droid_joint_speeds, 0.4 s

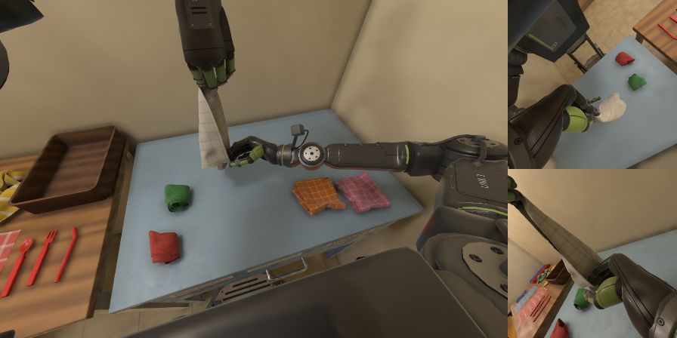R joints 69 61 -93 120 129 2 22, 431 -44 995, -13 96 -26, 99 13 -1, 16, tips 15 31 124, 21 62 126, 4 62 125, -12 62 122, -28 65 109. L joints 122 0 -92 57 126 -111 -119, 465 -19 1206, 46 0 -89, 89 -3 46, 0, tips 11 -47 123, 22 -48 125, 2 -52 128, -13 -47 122, -27 -49 109. Torso joints 414. Base. Head -15 52. Camera 95 -22 1375, 59 -16 -79, -26 -97 0

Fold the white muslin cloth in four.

[0.39, -0.05, -0.47, 0.09, 0.19, 0.31, -0.07, 0.79, 0.000, -0.005, 0.000, 0.000, 0.005, 0.000, 0.000, 0.007, 0.000, 0.000, 0.007, 0.000, 0.000, 0.006, 0.000, 0.00, 0.00, 0.00, 0.00, 0.00, 0.00, 0.00, 1.00, 0.000, 0.000, 0.000, 0.000, 0.000, 0.000, 0.000, 0.000, 0.000, 0.000, 0.000, 0.000, 0.000, 0.000, 0.000, 0.000, 0.000, 0.000, 0.000, 0.00, 0.00]
